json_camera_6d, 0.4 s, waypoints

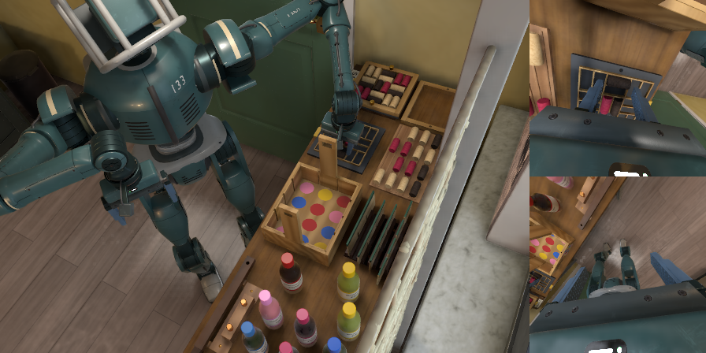R -257 68 1050, 13 55 82, -90 42 -13, 110. L 224 -88 1434, 6 50 87, -89 -37 27, 51. Base. Camera 1221, -13 -55 -82
{"right": {"position": [-0.257, 0.068, 1.050], "rotation": [0.415, 0.724, -0.550, -0.900, 0.415, -0.132], "gripper": 0.110}, "left": {"position": [0.224, -0.088, 1.434], "rotation": [-0.458, 0.784, -0.420, -0.887, -0.372, 0.272], "gripper": 0.051}, "base": [0.000, 0.000, 0.000]}

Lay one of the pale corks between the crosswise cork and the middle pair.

{"right": {"position": [-0.257, 0.068, 1.050], "rotation": [0.415, 0.724, -0.551, -0.900, 0.415, -0.132], "gripper": 0.110}, "left": {"position": [0.294, -0.072, 1.405], "rotation": [-0.038, 0.858, -0.512, -0.997, -0.001, 0.071], "gripper": 0.051}, "base": [0.000, 0.000, 0.000]}
